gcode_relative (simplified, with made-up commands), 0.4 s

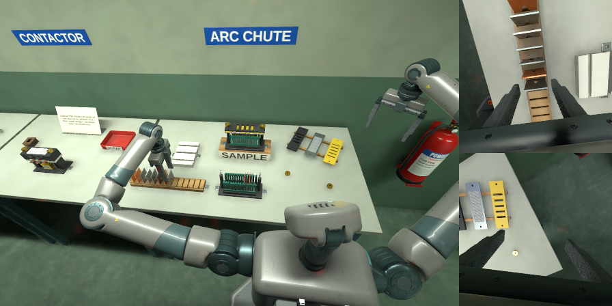R 602 -359 278, 0 0 -100, -58 -81 0, 128. L 441 580 97, 0 0 -100, 100 0 0, 66. Base. Camera -168 157 923, 67 13 -73, 13 -99 -6

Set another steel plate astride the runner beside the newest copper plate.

T2 G91 G1 X0.2 Y0.0 Z-4.7
